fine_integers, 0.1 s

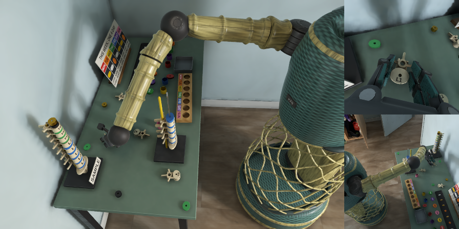R 953 -229 51, 28 -58 -77, -90 -44 1, 43. Base. Camera 800 554 1063, -13 -63 -77, -96 28 -7
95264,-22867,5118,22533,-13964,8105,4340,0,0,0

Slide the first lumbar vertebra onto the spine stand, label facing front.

94981,-22971,9179,22687,-13786,8157,3259,3,1,0
